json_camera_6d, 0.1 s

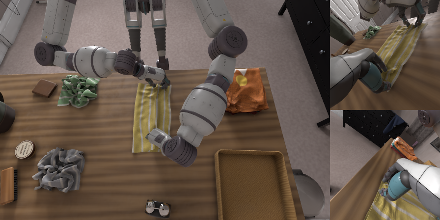R -41 -136 985, 6 41 91, 100 -5 -4, 24, tips 22 41 152, 30 84 154, 6 87 154. L -15 155 852, 7 40 91, 82 49 -28, 39, tips 21 -28 153, 30 -87 154, 6 -87 154. Base. Camera 1641, -6 -41 -91
{"right": {"position": [-0.041, -0.136, 0.985], "rotation": [-0.030, -0.911, 0.410, 0.998, -0.051, -0.041], "gripper": 0.024, "thumb": [0.022, 0.041, 0.152], "index": [0.030, 0.084, 0.154], "middle": [0.006, 0.087, 0.154]}, "left": {"position": [-0.015, 0.155, 0.852], "rotation": [0.562, -0.771, 0.300, 0.824, 0.492, -0.281], "gripper": 0.039, "thumb": [0.021, -0.028, 0.153], "index": [0.030, -0.087, 0.154], "middle": [0.006, -0.087, 0.154]}, "base": [0.000, 0.000, 0.000]}

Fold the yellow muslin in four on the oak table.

{"right": {"position": [-0.039, -0.136, 0.985], "rotation": [-0.030, -0.912, 0.410, 0.998, -0.051, -0.040], "gripper": 0.027, "thumb": [0.022, 0.039, 0.152], "index": [0.030, 0.084, 0.154], "middle": [0.006, 0.088, 0.154]}, "left": {"position": [-0.015, 0.156, 0.854], "rotation": [0.562, -0.771, 0.300, 0.824, 0.491, -0.283], "gripper": 0.039, "thumb": [0.021, -0.028, 0.153], "index": [0.030, -0.088, 0.154], "middle": [0.006, -0.088, 0.154]}, "base": [0.000, 0.000, 0.000]}
